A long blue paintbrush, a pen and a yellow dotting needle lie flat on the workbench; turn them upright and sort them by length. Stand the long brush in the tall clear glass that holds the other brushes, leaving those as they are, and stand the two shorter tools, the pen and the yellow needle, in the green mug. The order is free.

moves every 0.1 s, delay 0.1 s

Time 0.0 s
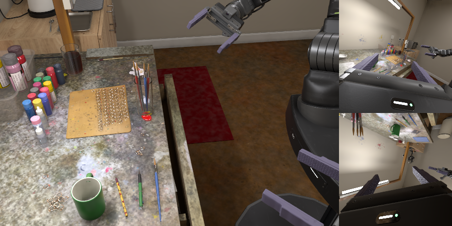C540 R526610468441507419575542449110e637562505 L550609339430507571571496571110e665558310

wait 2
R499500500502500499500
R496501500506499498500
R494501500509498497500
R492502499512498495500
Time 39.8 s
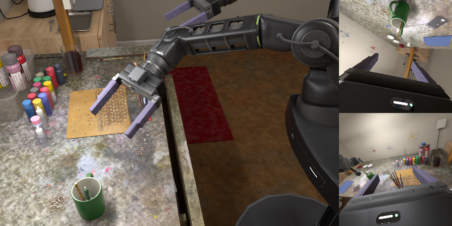C540 R502611497413534464464506593110e645580514 L463623388441542431578507437110e577576397

hold
hold
hold
hold
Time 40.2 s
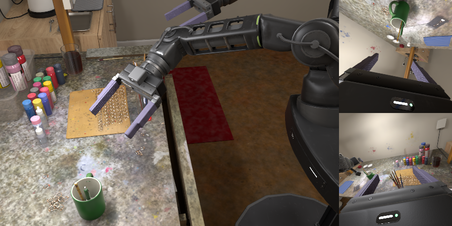C540 R502611497413534464464506593110e645580514 L463623388441542431578507437110e577576397

hold
hold
hold
hold
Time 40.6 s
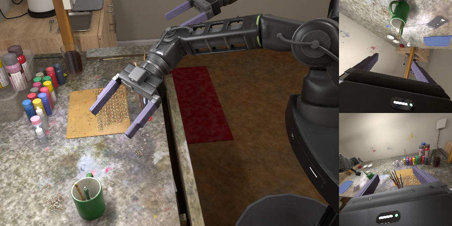C540 R502611497413534464464506593110e645580514 L463623388441542431578507437110e577576397

done
